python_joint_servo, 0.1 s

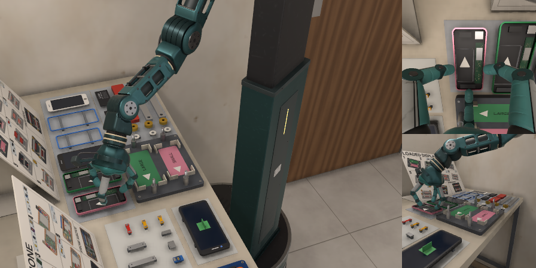R joints -89 31 43 26 -33 132, 76 544 36, 9 14 -99, 46 -88 -8, 62, tips 0 -39 146, 34 20 145, -34 20 146. Torso joints 825. Base. Camera -661 1200 1030, 43 -64 -63, -82 -58 3
arm.servo_j([-1.554, 0.547, 0.743, 0.456, -0.574, 2.301])
arm.gripper.move(0.062)
arm.move_thumb(0.000, -0.039, 0.146)
arm.move_index(0.034, 0.020, 0.145)
arm.move_middle(-0.034, 0.020, 0.146)
torso.move(0.825)
base.move(0.000, 0.000, 0.000)

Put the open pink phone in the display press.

arm.servo_j([-1.553, 0.544, 0.746, 0.459, -0.573, 2.297])
arm.move_thumb(0.000, -0.039, 0.145)
arm.move_middle(-0.034, 0.020, 0.145)
